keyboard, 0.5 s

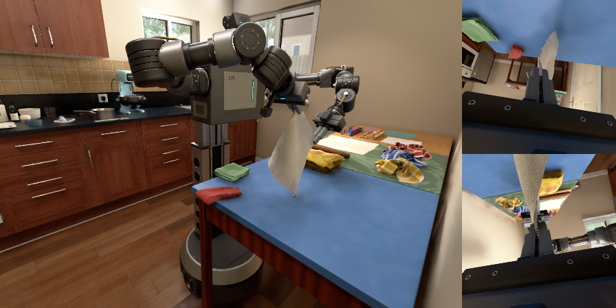R 211 87 693, 55 55 63, -76 1 65, 3. L 332 221 816, -62 70 -35, 50 1 -86, 3. Base. Camera 1266, 1 33 94, 100 -2 0

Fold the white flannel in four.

R> a4 f15 s7 i8 e3 l7 x3 L> d11 r29 w10 i7 q5 l11 x2
